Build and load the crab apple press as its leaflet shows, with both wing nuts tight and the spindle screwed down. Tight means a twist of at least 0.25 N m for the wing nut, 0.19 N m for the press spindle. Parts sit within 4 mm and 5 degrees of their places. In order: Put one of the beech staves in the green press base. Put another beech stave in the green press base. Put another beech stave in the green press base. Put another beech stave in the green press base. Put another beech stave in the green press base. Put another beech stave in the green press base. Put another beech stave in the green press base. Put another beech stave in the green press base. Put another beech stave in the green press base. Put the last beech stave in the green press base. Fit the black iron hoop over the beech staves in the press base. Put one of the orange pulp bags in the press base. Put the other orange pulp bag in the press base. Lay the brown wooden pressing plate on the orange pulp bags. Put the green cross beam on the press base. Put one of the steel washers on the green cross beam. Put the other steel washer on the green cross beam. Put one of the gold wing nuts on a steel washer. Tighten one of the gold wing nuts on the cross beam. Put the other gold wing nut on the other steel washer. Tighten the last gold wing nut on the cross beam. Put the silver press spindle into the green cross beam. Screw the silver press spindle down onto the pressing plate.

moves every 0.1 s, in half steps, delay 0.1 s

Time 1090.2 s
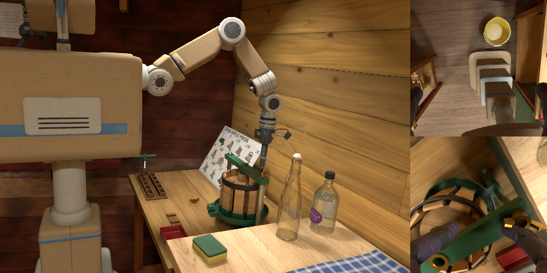C515 R561602529499600501476500403046t500469646i500532646e523490534 L336524573500600500594500533126t500575646i500426647e334466509

R523498462i500495500
R506500457
R491500455i500503501
R474498462i500507502
R462498473i500509502
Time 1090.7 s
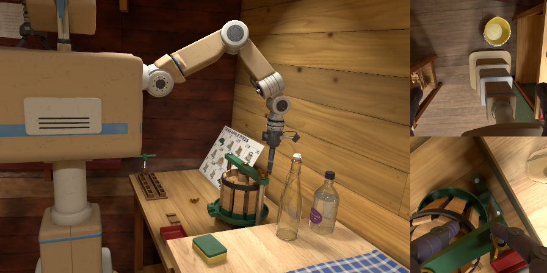C515 R564602520500600501476501403036t500469646i500522645e524490531 L337524573500600500594500533126t500575646i500426647e333466509

R457498491i500509502
R459498507i500508501
R466496521
R477498530
R493498536
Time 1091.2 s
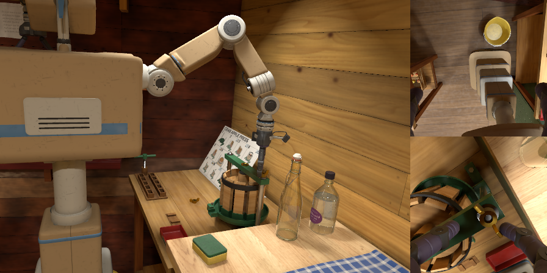C515 R555602521500600501476501403048t500469646i500535648e520486534 L336524573500600500594500533126t500575646i500426647e334466510

R510498535i500497499
R522498528i500495499
R533498519i500493499
R538496505i500492499
R539496490i500492498
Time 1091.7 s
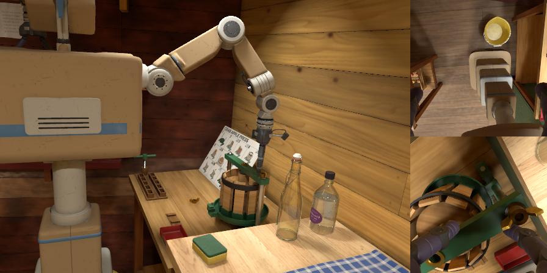C515 R559602529499600501476500403049t500469646i500535647e522489535 L336524573500600500594500533126t500575646i500426647e334466509

R533498474i500493499
R524498464i500494499
R511498456
R494500456i500502501
R477500463i500506502
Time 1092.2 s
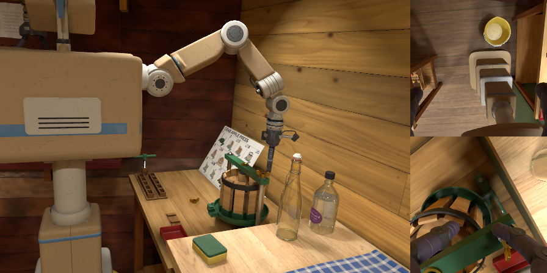C515 R565602522500600501476501403036t500469646i500522645e524491531 L337524573500600500594500533126t500575646i500426647e334466509

R467498474i500508502
R477498484i500509502
R488498494i500508501
Ri500506501
Ri500505500
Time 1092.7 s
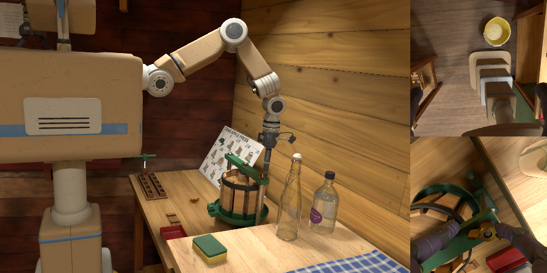C515 R561602518500600501476501403043t500469646i500529647e523490531 L336524573500600500594500533126t500575646i500426647e333466509

Rt500506500i500497500
R494498495500498500500t500510500i500490500
R490498492t500502500i500494499
R488498494500496500500t500504499i500489498
R488498494t500504499i500490498
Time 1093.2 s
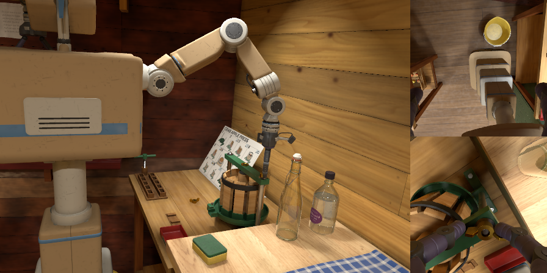C515 R560603517500600500478500403033t500476646i500525647e523489531 L337524573500600500594500533126t500575646i500426647e333466509

R488496494498496501500i500491498
R487496492498502501500t500505499
R488496494500522500500
R488496494500544500500
R491496494500554500500t500507498i500494498
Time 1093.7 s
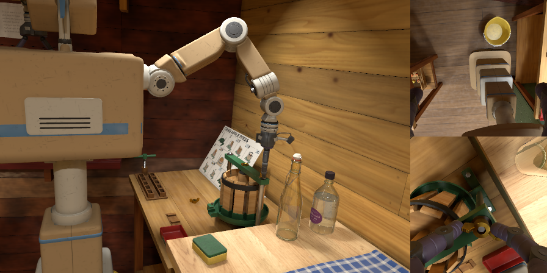C515 R559603516500600500469500405025t500478645i500520646e522488530 L337524573500600500594500533126t500575646i500426647e333466509

R497496499500554500500t500504499i500494498
R498498501500554500500i500495499
R498498501500554500500t500503500
R498496501500554500500
R497496499500556500500i500494499
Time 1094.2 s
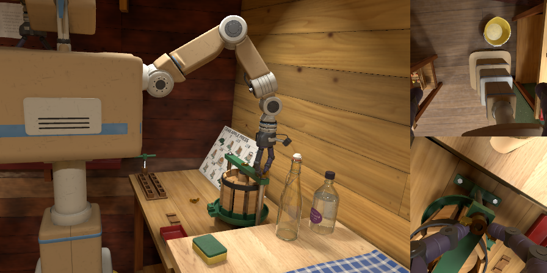C515 R558602516500600499428500431020t500481645i500518645e522487527 L337524573500600500594500533126t500575646i500426647e334466510

R497498499500554500500t500504499
R497498499500556500500t500504499
R500498500502556499500t500503499i500496499
R500498500502556499500t500502500i500497500
R499498498500556500500i500498500
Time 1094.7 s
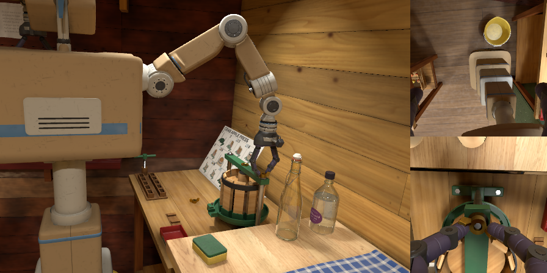C515 R558602516500600500403500474021t500481645i500518646e522486523 L336524573500600500594500533126t500575646i500426647e334466510

R497498499500556500500t500501500i500498500
R500498500500556500500i500499500
R500498500500556500500
R499498498500558500500t500501500
R499500498502560499500
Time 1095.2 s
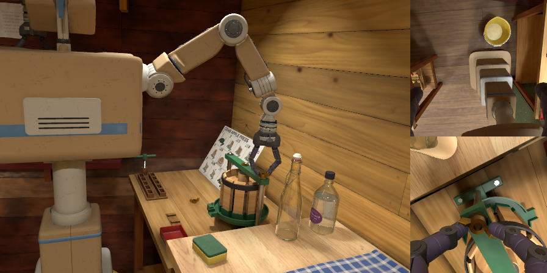C515 R558602516500600499402500521022t500480646i500519647e522486519 L336524573500600500594500533126t500575646i500426647e334466510

R499500498502560499500i500499500
R499498498500560500500
R499498498500562500500
R499500498500564500500
R499500498502564499500i500500499
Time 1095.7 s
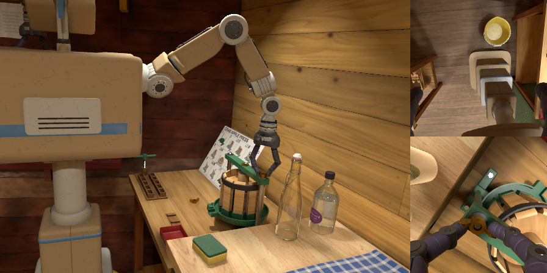C515 R558602516499600499424500564023t500479646i500519647e522486515 L337524573500600500594500533126t500575646i500426647e334466510

R499500498502558499500
R499498498502540499500
R499498498502524499500
Rt500503499i500498499
R497498499t500504499i500496499
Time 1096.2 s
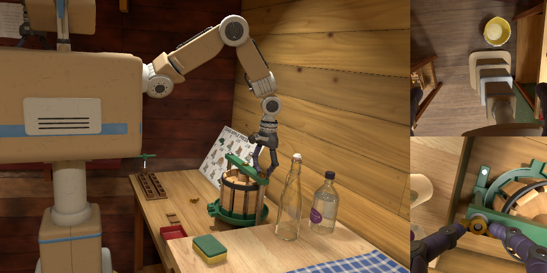C515 R558602516499600499442500582024t500479646i500519646e522486513 L337524573500600500594500533126t500575646i500426647e334466510

R497494499t500505499i500495499
R497480499t500506498i500494498
R499468498502508499500
R498466497501484497500t500506498i500496498
R498472497501458497500t500505498i500495498
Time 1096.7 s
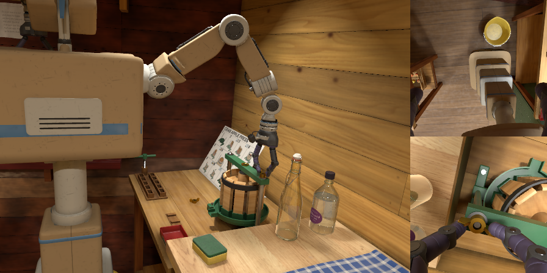C515 R558600516499600499441500581026t500478646i500521647e519483514 L337524573500600500594500533126t500575646i500426647e333466509

R496488498500436500500t500501500i500498500
R501498497500420500500t500497501i500504501
R503498498500418500500
R501498497500450500500
R498496497500484500500
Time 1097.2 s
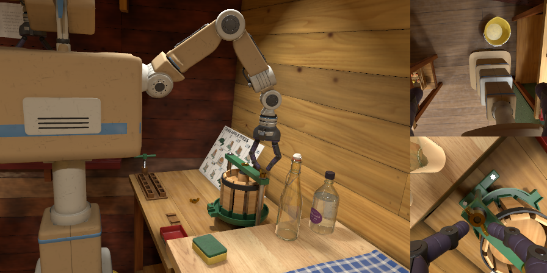C515 R558598516500600499405501530022t500480646i500519646e519483518 L337524573500600500594500533126t500575646i500426647e334466510

hold
hold
R498498497
hold
R501500497500504500500
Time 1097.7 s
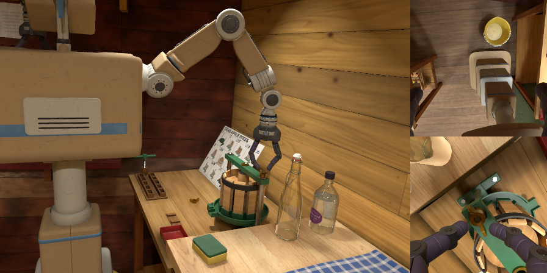C515 R558597516500600499404501528023t500480646i500520646e519483518 L336524573500600500594500533126t500575646i500426647e334466510

R501502497500516500500
R498506497502526499500
R498508497502530499500
R499508496500530500500
R501510497500530500500
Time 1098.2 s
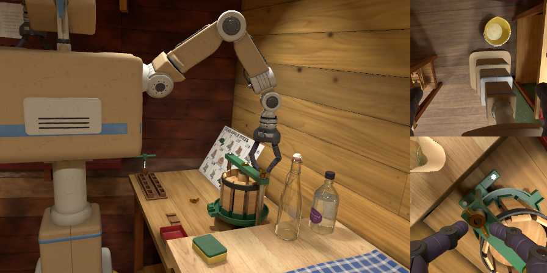C515 R558599516500600499411501546023t500480646i500520646e520484516 L336524573500600500594500533126t500575646i500426647e334466509

R501510497502530499500
R501508497502530499500
R499506498500532500500
R499502498500542500500
R499498498500550500500
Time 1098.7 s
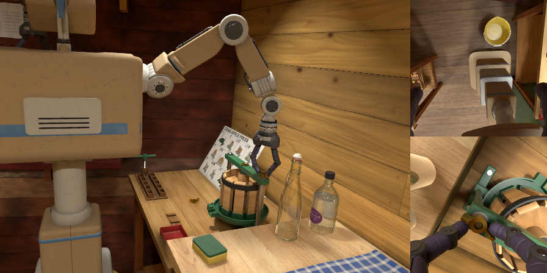C515 R558603516500600500429500570023t500480646i500520646e522486514 L337524573500600500594500533126t500575646i500426647e334466510

R501496497500552500500
R501498497502554499500
R499498498500496500500i500498500
Ri500497500
Rt500503500i500497500
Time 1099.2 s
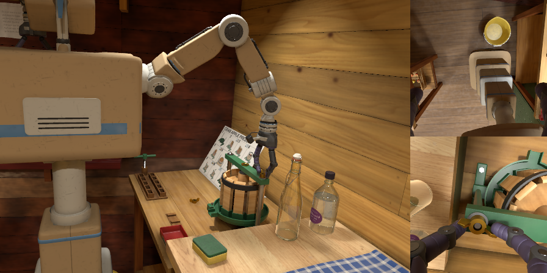C515 R558602516500600500444500583027t500478646i500522647e522487513 L336524573500600500594500533126t500575646i500426647e334466510

Ri500497500
Rt500503499
Ri500496499
Rt500501499i500498499
R499484498t500497499i500502499
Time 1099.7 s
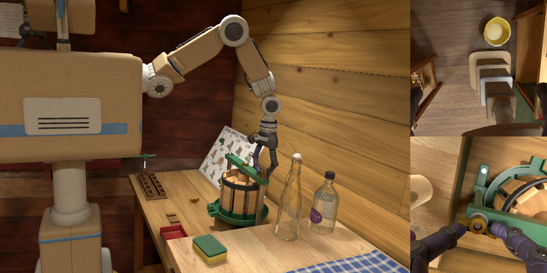C515 R558602516500600500445500583026t500478646i500521647e522486512 L336524573500600500594500533126t500575646i500426647e334466510

R498462497t500496499i500503499
R483442504
R463432513500504500500i500502500e453446520
R436466527500506500500e463456552
R416518537501506502500e486484571
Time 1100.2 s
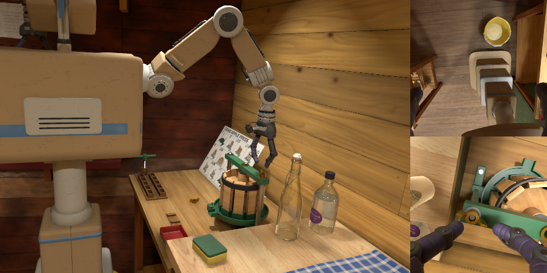C515 R553591519501600499446501584033t500474645i500525646e513476517 L336524573500600500594500533126t500575646i500426647e334466509

R408554542501508502500t500500501e507508559
R408564542501508502500
R408564542503508501500
R408564542502508499500
R412562549502506499500
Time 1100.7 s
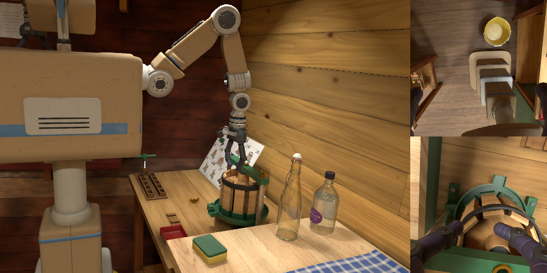C515 R529606531500600500453500588034t500474646i500525647e518482529 L337524573500600500594500533126t500575646i500426647e334466509

R416566558500506500500
R431566565500508500500
R436568573501508502500
R447568581503508501500
R457564586502506499500
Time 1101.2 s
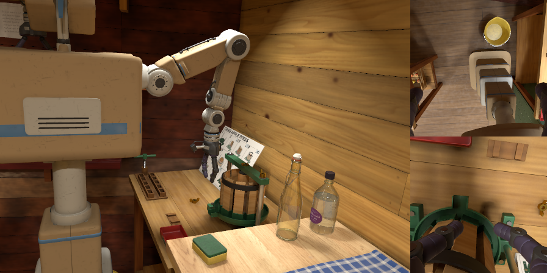C515 R509625549499600499459500591034t500474646i500525647e527504543 L337524574500600500594500533126t500575646i500426647e334466509

R466562592502506499500
R475560598502508499500
R480562601502508499500
R485562601502508499500
R487564590502506499500
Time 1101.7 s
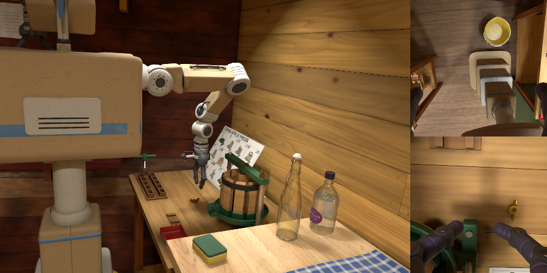C515 R502643575500600500465500594034t500474646i500525647e529537549 L336524573500600500594500533126t500575646i500426647e334466509

R488570577502504499500
R491564547501502497500
R495550521
R499530506
R502512499
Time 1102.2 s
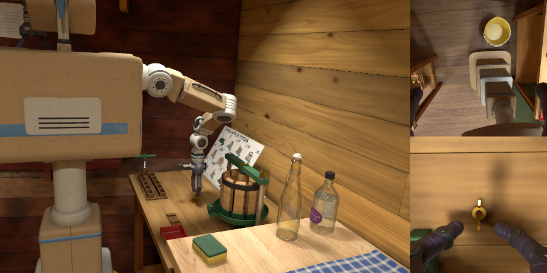C515 R500660590500600499468501595034t500474646i500525647e521557553 L336524573500600500594500533126t500575646i500426647e333465509

hold
R499498498
hold
hold
R497506495
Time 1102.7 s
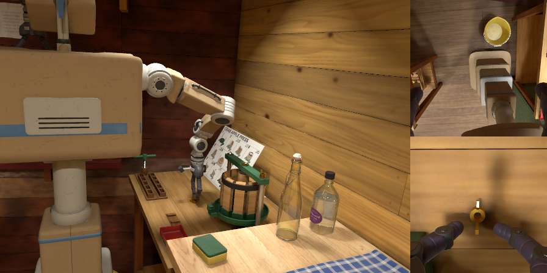C515 R500661590500600500468500595034t500474646i500525647e521557553 L336524573500600500594500533126t500575646i500426647e334466509

R492518491
R493528493500498500500
R498532497
R501520497
hold
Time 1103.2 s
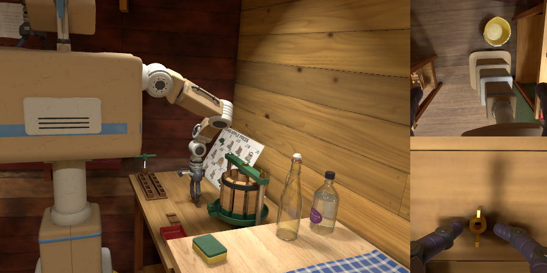C515 R499668589500600500467500594034t500474646i500525647e519562553 L336524573500600500594500533126t500575646i500426647e334466509

hold
Rt500506500i500495500
hold
Rt500506500i500495500
Rt500506500i500495500
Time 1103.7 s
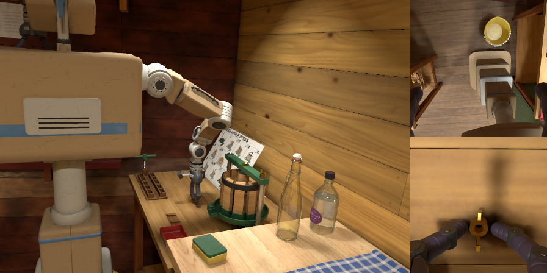C515 R499668589500600500467500594024t500480646i500521647e519562553 L336524573500600500594500533126t500575646i500426647e334466509

Rt500506500i500495500
Rt500506500i500495500
Rt500502499i500498499
Rt500505497i500493497
Rt500506497i500491496
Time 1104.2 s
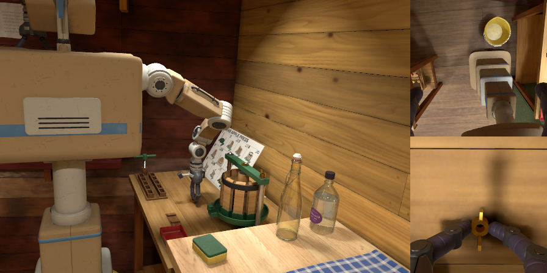C515 R499668589500600500467500594017t500484646i500518647e519562553 L336524573500600500594500533126t500575646i500426647e334466509

Ri500491497
Ri500493498
Rt500503499i500495499
hold
R499494498
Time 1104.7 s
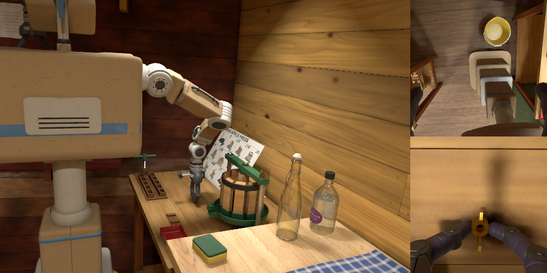C515 R499668589500600500467500594017t500485646i500518647e519562553 L336524573500600500594500533126t500575646i500426647e334466509

R499478498
R503456501501494502500
R517434507500476500500
R531414517500456500500
R543406526500438500500
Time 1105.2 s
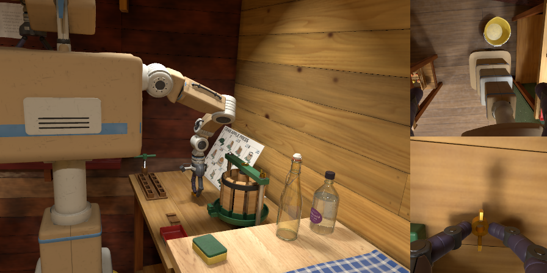C515 R503655591500600501452500587017t500485646i500518647e523552553 L337524573500600500594500533126t500575646i500426647e334466509

R554404533500424500500t500504499i500493498
R559402532500416500500
R558402528500416500500t500505498i500492497
R556398517499412498500t500506498i500491497
R553396502499408498500
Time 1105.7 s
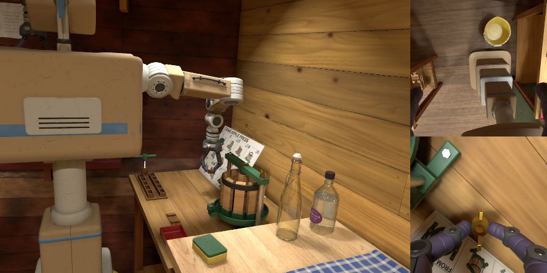C515 R518630600500600501404500529016t500485646i500518646e528536552 L337524573500600500594500533126t500575646i500426647e333466509

R550394487500406500500
R544394472500404500500
R538398457500408500500
R532398444500410500500e497392451
R525404434499412498500
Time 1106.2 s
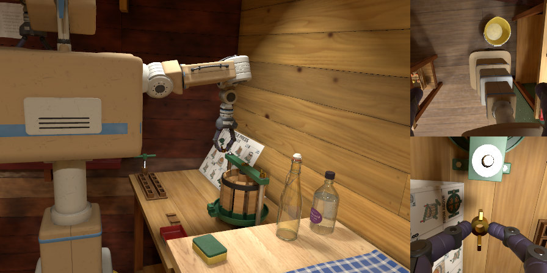C515 R530602592500600501416500446016t500485646i500518646e530511541 L337524573500600500594500533126t500575646i500426647e333466509

R520416427499414498500
R516462435498428501500
R514508446498444501500
R508534470500470500500
R502538489500490500500
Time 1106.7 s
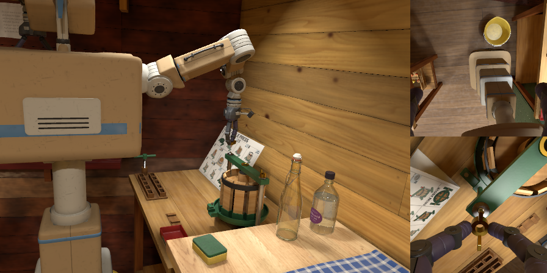C515 R534596578500600501459501409016t500485646i500518646e529499529 L337524573500600500594500533126t500575646i500426647e334466509

R498522497
R496508498t500504499i500494498
hold
hold
hold
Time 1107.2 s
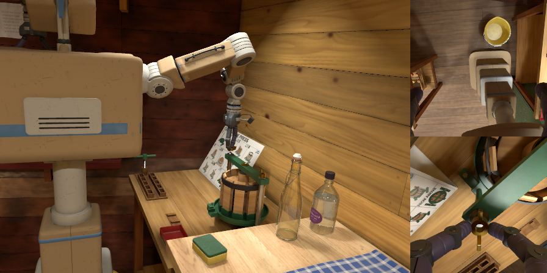C515 R534599578500600500460500409017t500484646i500518647e529501530 L336524573500600500594500533126t500575646i500426647e333466509

Ri500495498
hold
R498500497
R498502497
R499504498
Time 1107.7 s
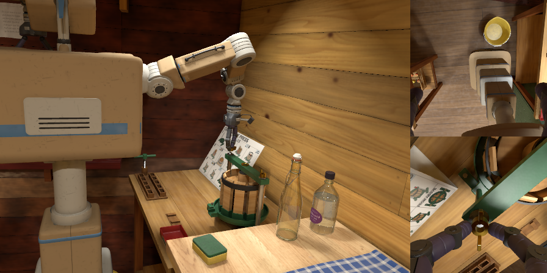C515 R534600578500600500460500409017t500485646i500518646e529501530 L336524573500600500594500533126t500575646i500426647e334466509

R499504498
R499504498
R499504498
R498506497
R498504497500508500500
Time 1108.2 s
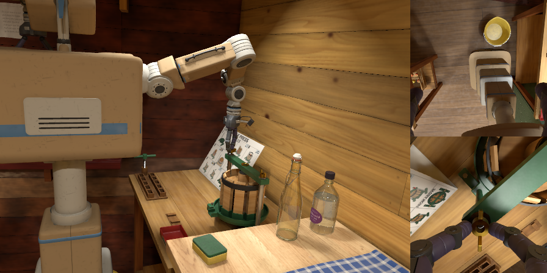C515 R534602578500600500460500409017t500485646i500518646e530502531 L336524573500600500594500533126t500575646i500426647e334466509

R501502497500546500500
R498498497500494500500
hold
hold
hold
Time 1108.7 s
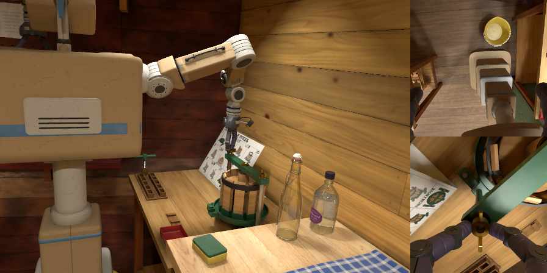C515 R534603578500600500460500408016t500485646i500518646e530502531 L336524573500600500594500533126t500575646i500426647e334466509

hold
hold
R501498497500548500500
R502498496500594500500
R501498494500608500500
R499498496500604500500
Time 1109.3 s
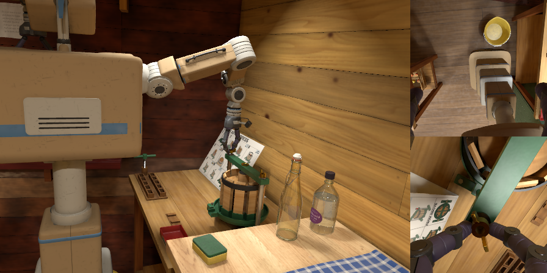C515 R535603578500600500418500442016t500485646i500518646e530504530 L337524573500600500594500533126t500575646i500426647e334466509

R499498498500566500500i500494498
R498498497500524500500t500504498i500493498
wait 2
Rt500503499i500495499
Rt500501500i500498500
Rt500499500i500501500
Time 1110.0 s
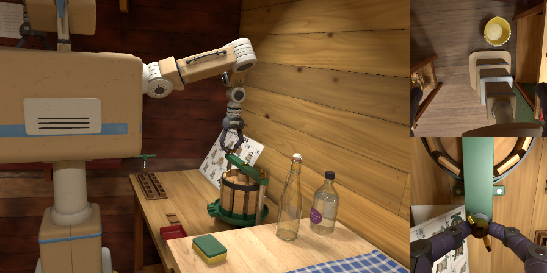C515 R535603578500600500405500468017t500484646i500518646e531505530 L336524573500600500594500533126t500575646i500426647e334466509

Rt500497500i500503500
Rt500495500i500505500
Rt500485500i500514500
Rt500487500i500510500
Rt500492500i500506500
R499496498
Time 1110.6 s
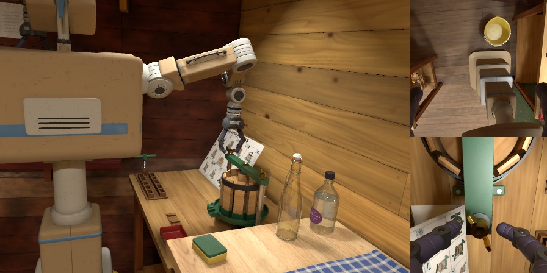C515 R535603578500600500405500468043t500469646i500530646e531505530 L337524573500600500594500533126t500575646i500426647e334466509

hold
R501496497
R506488498
R512482504
R507486517
R502494528
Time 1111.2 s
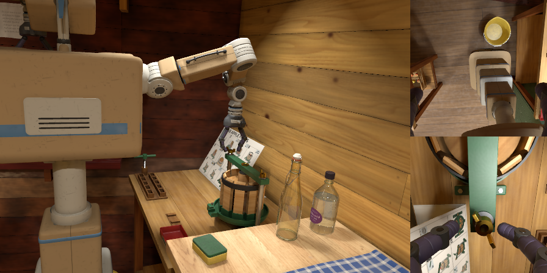C515 R537601579500600500405500468044t500469646i500530646e531505531 L336524573500600500594500533126t500575646i500426647e334466509

R511498529
R524498525
R534498513
R538496498i500496500
R536496482i500495500
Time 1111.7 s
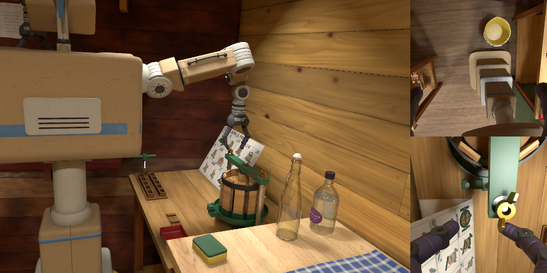C515 R542601586499600500405499468048t500469646i500534647e531508537 L336524573500600500594500533126t500575646i500426647e334466509

R529498468i500493499
R516498460
R500496454i500494499
R485496457500500500500
R469498463
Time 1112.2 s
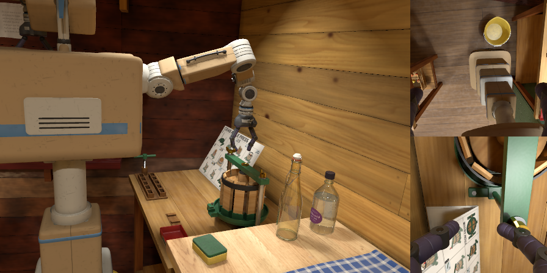C515 R547601578500600501405500469040t500469646i500526646e531504530 L336524573500600500594500533126t500575646i500426647e333466509

R461500479i500503501
R456500496i500506501
R460498513i500507502
R467498526i500509502
R482498534i500508501
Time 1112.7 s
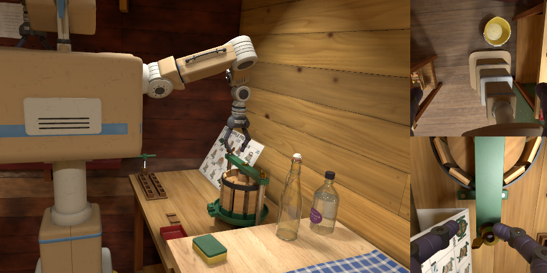C515 R537601576500600500405500468040t500469646i500526646e531504529 L336524573500600500594500533126t500575646i500426647e334466509

R499498537e504528531
R514498534i500503500
R525496526
R535496512i500498500
R538498498i500495499
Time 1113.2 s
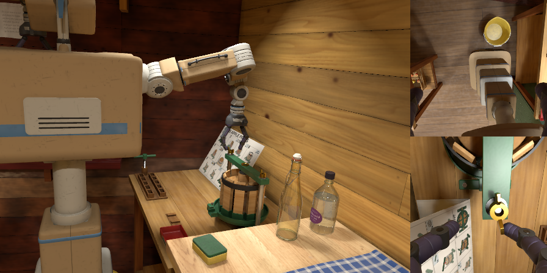C515 R540601585499600500405499468051t500469646i500537647e531509536 L336524573500600500594500533126t500575646i500426647e334466509

R535498480i500493499
R529496468i500492499
R516496460i500491499
R501496456i500492499
R484498455i500494499
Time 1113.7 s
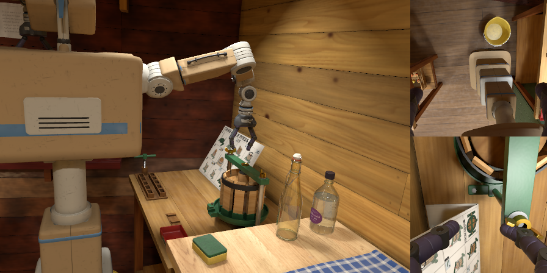C515 R547601580499600501405499469044t500469646i500530647e531506531 L337524573500600500594500533126t500575646i500426647e333465509

R473500461
R462500477
R458498495i500505501
R460498513i500507502
R467498526i500509502
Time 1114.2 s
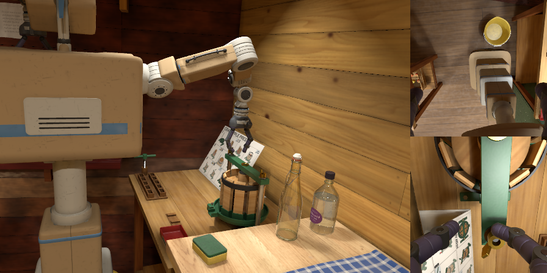C515 R539601575500600500405500469037t500469646i500523645e531505528 L337524573500600500594500533126t500575646i500426647e333466509

R482498534i500509502
R497498538i500507501
R513498532i500504500
R525498526
R535498512i500498500
